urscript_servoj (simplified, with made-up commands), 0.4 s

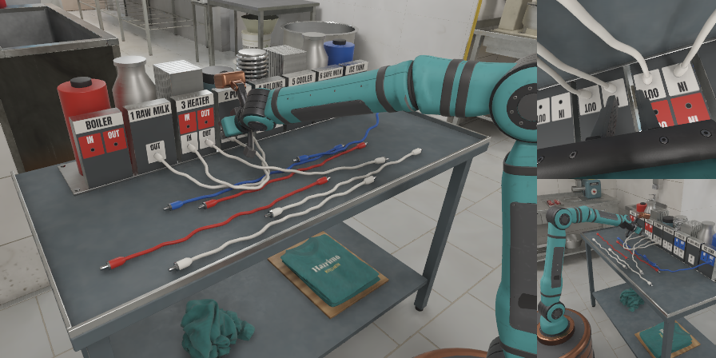R joints -41 10 100 -46 25 57, 749 503 95, 76 25 -59, -31 95 1, 28. Camera -299 642 568, 84 -21 -51, -23 -97 2
servoj([-0.7115, 0.1773, 1.7440, -0.7966, 0.4428, 0.9935])
rq_move(191)

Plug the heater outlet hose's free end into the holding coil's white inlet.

servoj([-0.7161, 0.0830, 1.8231, -0.9855, 0.7414, 1.3719])
